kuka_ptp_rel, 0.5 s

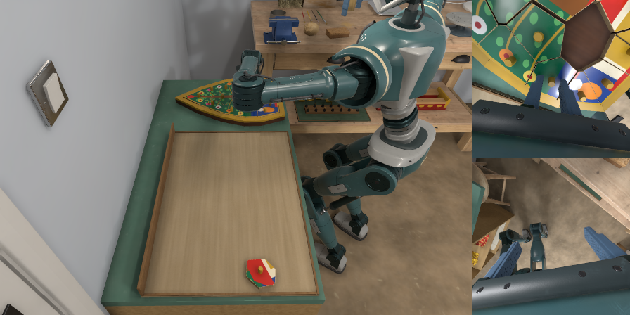R joints -12 122 31 113 -55 91 -144, 356 -323 290, 0 0 -100, 0 -100 0, 110. L joints 91 60 -102 114 -94 79 22, 412 258 52, 0 -1 -100, -53 -85 0, 28. Torso joints 300. Base. Camera -256 1040 801, 49 -51 -71, -73 -69 0

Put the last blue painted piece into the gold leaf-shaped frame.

L: PTP_REL {A1 3.85, A2 19.95, A3 2.54, A4 12.77, A5 1.85, A6 6.05, A7 -5.94}
